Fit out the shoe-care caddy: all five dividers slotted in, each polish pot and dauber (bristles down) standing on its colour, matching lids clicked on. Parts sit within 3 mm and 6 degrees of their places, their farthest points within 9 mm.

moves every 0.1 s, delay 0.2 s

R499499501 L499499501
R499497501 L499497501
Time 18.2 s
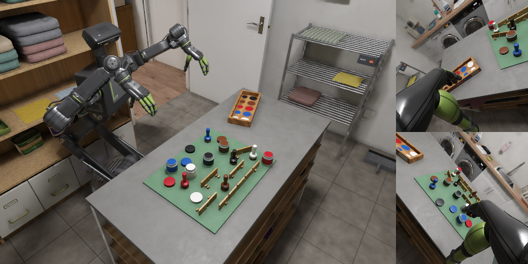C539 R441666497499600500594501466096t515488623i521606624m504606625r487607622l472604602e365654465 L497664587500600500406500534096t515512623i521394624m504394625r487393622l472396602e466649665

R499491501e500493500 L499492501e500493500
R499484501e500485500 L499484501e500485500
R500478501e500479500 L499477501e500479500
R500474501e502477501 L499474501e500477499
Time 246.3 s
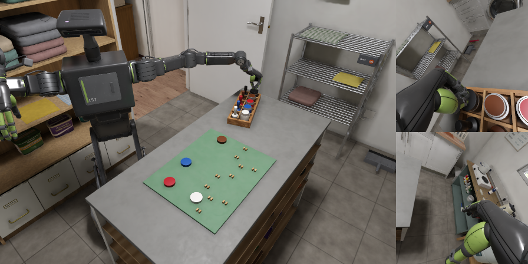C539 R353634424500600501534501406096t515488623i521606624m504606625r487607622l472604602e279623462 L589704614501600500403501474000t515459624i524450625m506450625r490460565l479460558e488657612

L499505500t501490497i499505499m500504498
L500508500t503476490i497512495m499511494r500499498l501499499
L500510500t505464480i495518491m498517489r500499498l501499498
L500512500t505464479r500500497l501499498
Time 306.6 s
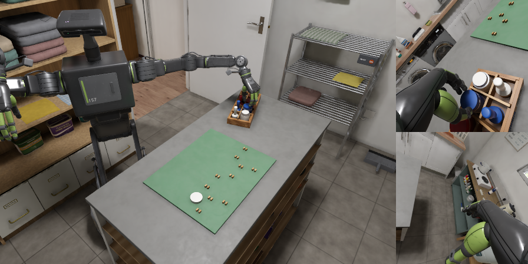C539 R353634424500600501534501406096t515488623i521606624m504606625r487607622l472604602e280623462 L572703570501600499445501584034t515480625i524431626m507432626r490460566l479461560e489662610

Lt500494500i500507500m500506500
Lt500494500i500507500m500506500
Lt500494500i500507500m500506500
Lt500494500i500507500m500506500
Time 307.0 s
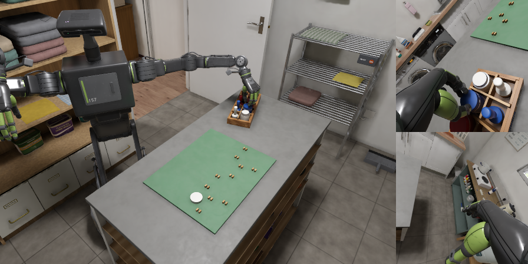C539 R353634424500600501534501406096t515488623i521606624m504606625r487607622l472604602e280623462 L572703570501600499446501584019t515474625i524439626m507439626r490460566l479461560e489662610

Lt500494499i499507499m500506499
Lt500494499m500506499
Lt500494500
Li500501500
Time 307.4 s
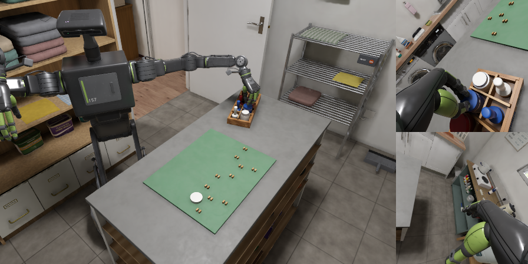C539 R353634424500600501534501406096t515488623i521606624m504606625r487607622l472604602e280623462 L572703570501600499445501584005t515467624i524448626m507446625r490460566l479461560e489662610

Lt500496500
Lt500495500
Lt500495498i500502499m499502499
L499499499t501483494i498508497m499508497r500499498l500500498
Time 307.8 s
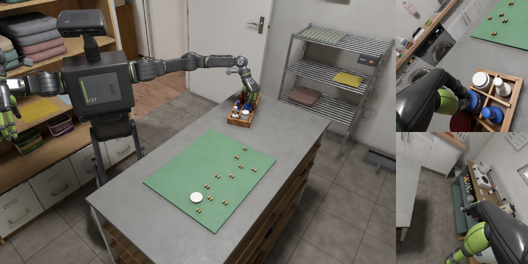C539 R353634424500600501534501406096t515488623i521606624m504606625r487607622l472604602e280623462 L572703570501600499445501584000t515461625i524449625m507449625r490460566l479461560e489662610

Lt503471486i496514494m498514493r500500497
Lt502478491i497511496m499510495r500500497l501500497
Lt501488495i498506497m499505497r500500497l501499497
Lt500498499i500502499m499500500r500500497
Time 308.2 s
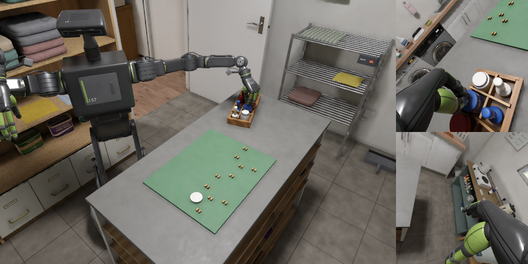C539 R353634424500600501534501406096t515488623i521606624m504606625r487607622l472604602e280623462 L572703570501600499445501584000t516456623i523450625m507452624r490460564l479460558e489662610

L499499499t500500499i500501499m500499500r500500497l500500498
Lt501499499i500501500m500499500r500500497l500500498
L499499500r500499498
L499499500r499498500
hold
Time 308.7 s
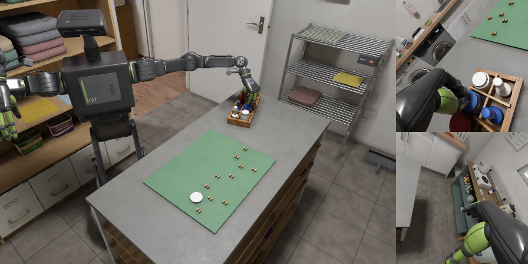C539 R353634424500600501534501406096t515488623i521606624m504606625r487607622l472604602e280623462 L572703570501600499445501584000t516458623i524450625m506451625r490460560l479460555e489662610

L499499499r500499501l500500501
Lm500501500
L499499499t500497499
Li499502499
L499501499
L499503499
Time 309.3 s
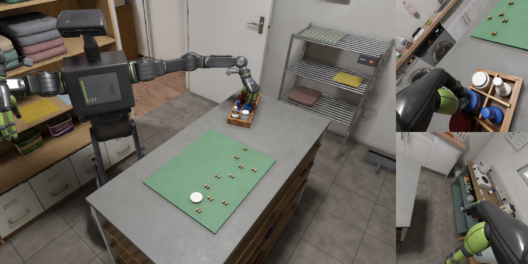C539 R353634424500600501534501406096t515488623i521606624m504606625r487607622l472604602e280623462 L572703570501600499445501584000t516458623i524449626m506451625r490458560l478460555e489662610

L499504500
L499504500
L499504499
L499504499
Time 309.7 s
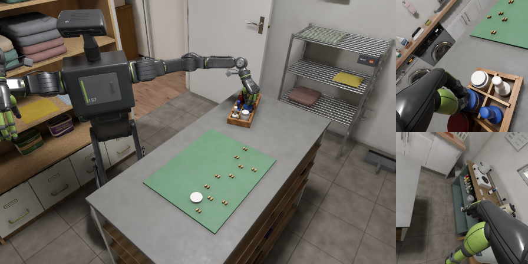C539 R353634424500600501534501406096t515488623i521606624m504606625r487607622l472604602e280623462 L572705570501600499446501584000t516458623i524449625m506451625r490458560l479460555e489662610

L499507500
L499509500t502484494i498507497m499507496
L499511501t504471486i496514494m499513492
L499514501t505464480i495518491m499516490r499500498l500499498
